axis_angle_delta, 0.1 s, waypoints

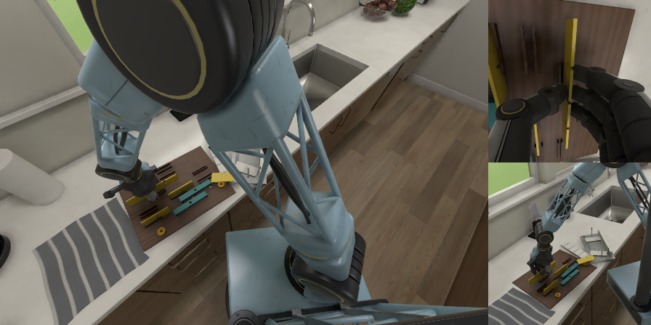R 387 514 988, 21 12 -97, 84 48 25, 0, tips 0 -13 175, 30 8 177, 0 8 177, -30 8 177. Camera 11 196 1677, 55 -6 -83, -11 -99 0

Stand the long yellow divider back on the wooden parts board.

position: 0.1 0.0 -0.5; rotation: -0.44 0.90 0.03 2.6; thumb: 0.0 2.7 -1.5; index: 0.0 -1.3 -0.6; middle: 0.0 -1.2 -0.5; ring: 0.0 -1.2 -0.5
